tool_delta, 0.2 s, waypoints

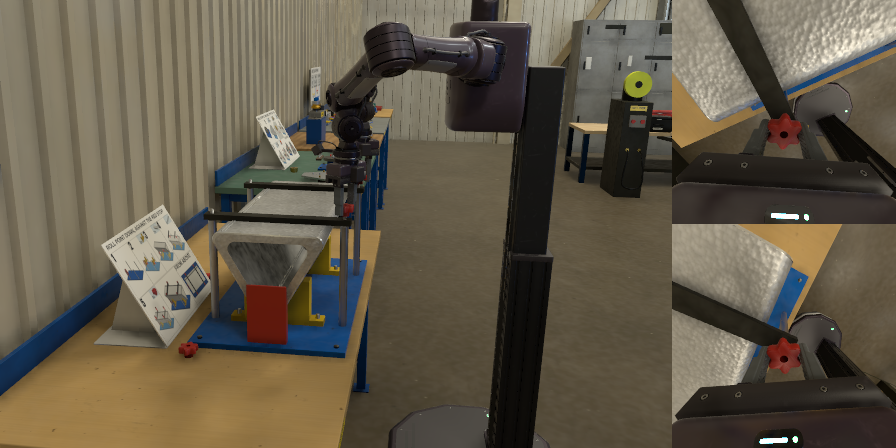R 80 392 1974, -1 100 0, 92 1 39, 42. L 30 394 1577, -1 100 0, 60 0 80, 42. Base. Camera 715, 0 27 96, 100 -2 0

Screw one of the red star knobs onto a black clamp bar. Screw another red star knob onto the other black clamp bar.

R499499501499500501490 L497499503500499500490 B500500500
